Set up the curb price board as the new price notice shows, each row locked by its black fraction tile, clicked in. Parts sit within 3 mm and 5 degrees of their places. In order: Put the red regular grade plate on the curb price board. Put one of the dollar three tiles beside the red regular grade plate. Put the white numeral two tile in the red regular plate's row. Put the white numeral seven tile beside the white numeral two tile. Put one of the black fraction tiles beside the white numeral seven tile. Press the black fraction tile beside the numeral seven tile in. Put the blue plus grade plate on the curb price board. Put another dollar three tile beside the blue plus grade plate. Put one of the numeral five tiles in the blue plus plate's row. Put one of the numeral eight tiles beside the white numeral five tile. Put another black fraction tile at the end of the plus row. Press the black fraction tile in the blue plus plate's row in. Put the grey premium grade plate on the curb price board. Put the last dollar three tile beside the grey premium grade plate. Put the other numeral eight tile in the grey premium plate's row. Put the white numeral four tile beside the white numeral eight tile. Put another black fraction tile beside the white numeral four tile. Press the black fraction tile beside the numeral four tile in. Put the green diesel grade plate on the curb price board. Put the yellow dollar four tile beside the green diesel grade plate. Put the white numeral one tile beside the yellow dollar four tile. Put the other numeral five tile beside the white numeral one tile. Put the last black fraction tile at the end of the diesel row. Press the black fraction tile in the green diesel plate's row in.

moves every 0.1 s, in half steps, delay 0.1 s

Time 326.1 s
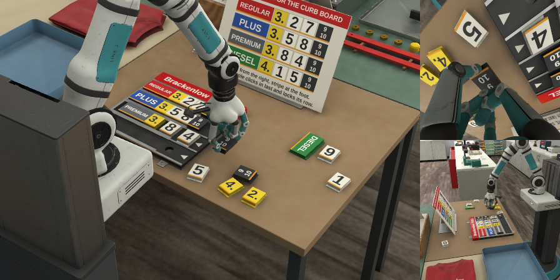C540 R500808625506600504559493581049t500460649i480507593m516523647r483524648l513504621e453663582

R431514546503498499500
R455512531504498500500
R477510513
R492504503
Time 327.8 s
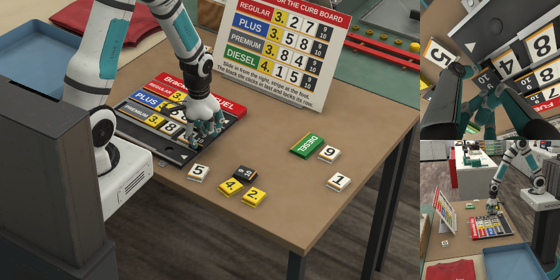C540 R490813633506600505557493582049t500460649i480507593m516523647r483524648l513504621e451664588

R485504508
R477502513
R474500516
R473498517
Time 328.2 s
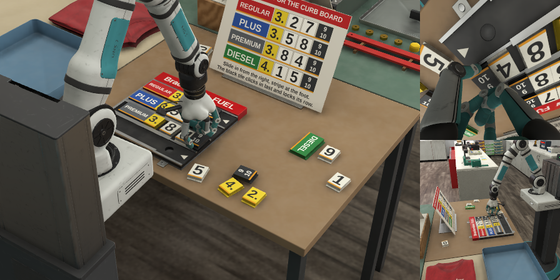C540 R485815636506600505557492582049t500460649i480507593m516523647r483524648l513504621e450665591

R473498517500500500500
R473498517
R473498517
R476498517
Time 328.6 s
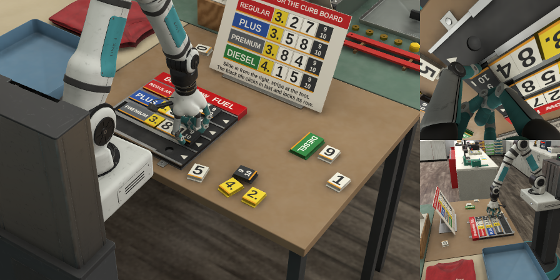C540 R479815640506600505557493582049t500460649i480507593m516523647r483524648l513504621e447665593

R481498510
R490500506499500502500
hold
R500502500499500502500
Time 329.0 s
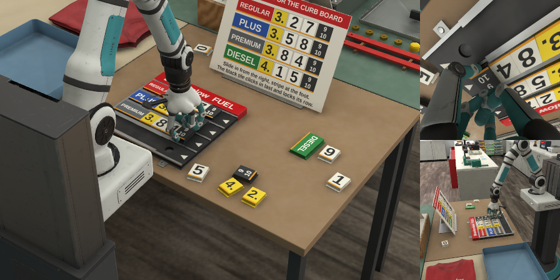C540 R477815642506600504557494582049t500460649i480507593m516523647r483524648l513504621e446665594

R501502498499500502500
R499500497499500502500
R500500496
hold
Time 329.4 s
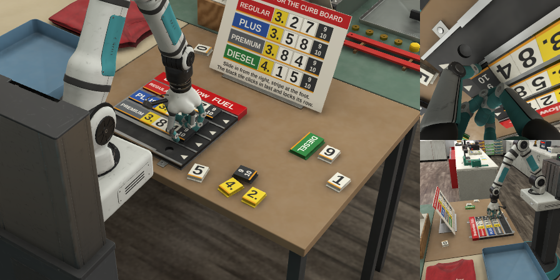C540 R477816642505600503557495582049t500460649i480507593m516523647r483524648l513504621e447666595

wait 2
Rt500491500m502503500r497504500
Rt500492499m502503499r498503499
Rt500492499
Rt500490499m503504499r498503500
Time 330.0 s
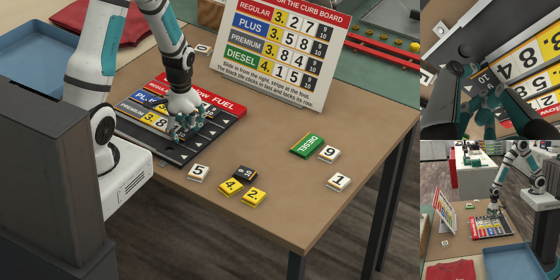C540 R477816642505600503557495582055t500455649i480507593m517524647r482525648l513504621e447666595

Rt500495499m503503500
Rt500499500r499501500
Rt500502500r498502500
R501498498t500502500r498503500
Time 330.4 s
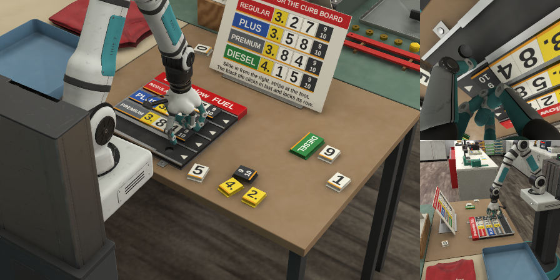C540 R477816642505600503557495582063t500449648i480507593m520528647r480527647l513504621e447666595

Rr498504500
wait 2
R501492498r499503502
R501484498r501502502
R505482503503500499500r502500502
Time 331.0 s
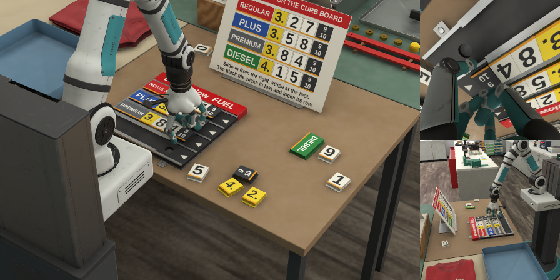C540 R477814642505600503557495582066t500450648i480507593m520528647r479531648l513504621e446665593

R511482510506502497500r501498499
R518484521513502493500t500501499
R525488526516502490500r499499499
R523494525515502492500t500501499r500499499
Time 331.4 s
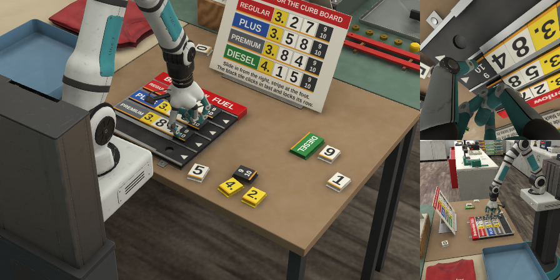C540 R481811647509599511558486580063t500450647i480507593m520528647r480528648l513504621e446664592

R518498518513502493500
R511504510r500500499
R504510502503500499500
R501512498
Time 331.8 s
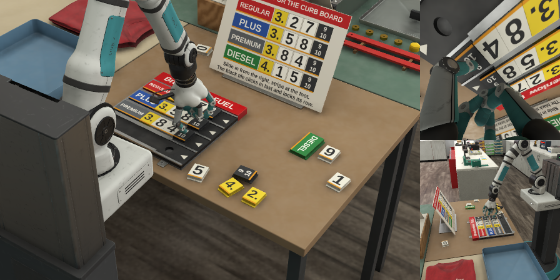C540 R483812650512598516558480579062t500451646i480507593m520528647r480528647l513504621e447665593

R499514497
R501520498t500500501
R503522499
R502520501
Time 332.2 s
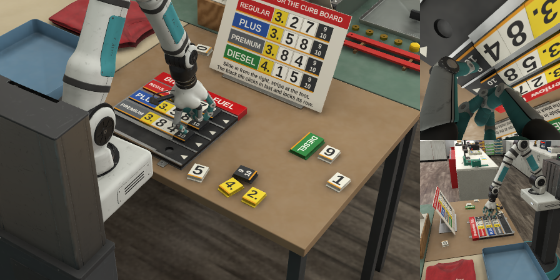C540 R483813650511598515558482579060t500455645i480507593m520528647r480528647l513504621e448666594

R504520502t500497502
hold
hold
R504512502
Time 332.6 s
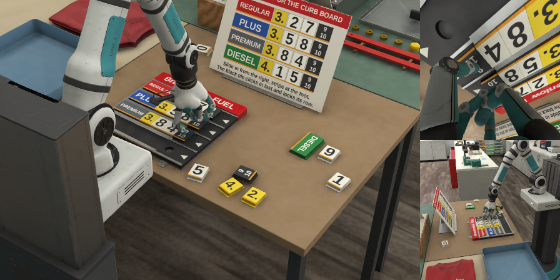C540 R482813649510599514558483579060t500456644i480507593m520528647r480528647l513504621e448666594

R504504502t500498501
R506492501t500498501
R510482498506504497500
R530476491504518500500
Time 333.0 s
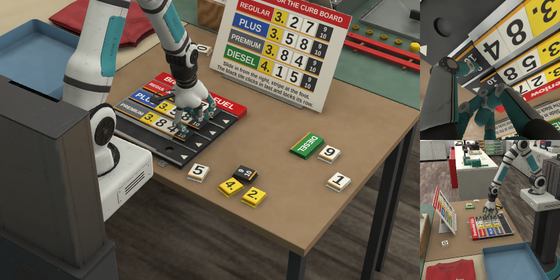C540 R484811650512598515559481578061t500453645i480507593m520528647r480528647l513504621e447665592

R557476482503534506500
R588480474503550513500
R611482468502564514500
R624484465500570513500
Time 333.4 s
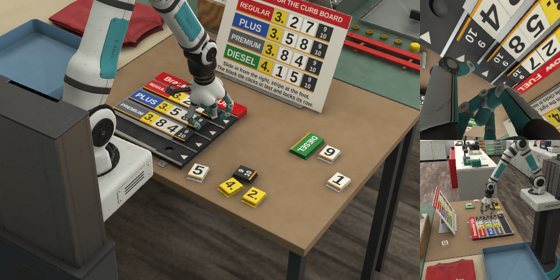C540 R501807645509599513584485552061t500453645i480507593m520528647r480528647l513504621e454666589

R628488462497572514500
R626494462497574514500
R625498463496574512500
R625504463495574509500
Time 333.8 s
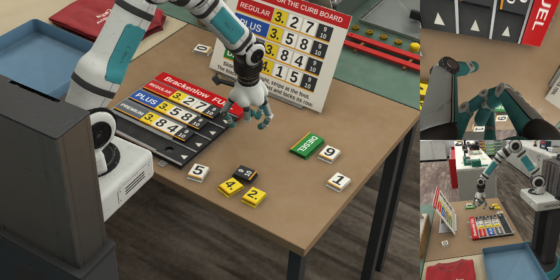C540 R529806637504600508600496500061t500453645i480507593m520528647r480528647l513504621e468672588

R624510465495572509500
R619518467495570506500
R609522468493564505500
R583524475495548504500
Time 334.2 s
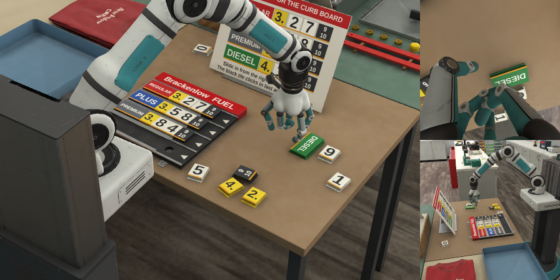C540 R555810630500600502586502449061t500453645i480507593m520528647r480528647l513504621e484685589

R551524484497532501500
R524518492498516499500
R508512497
hold
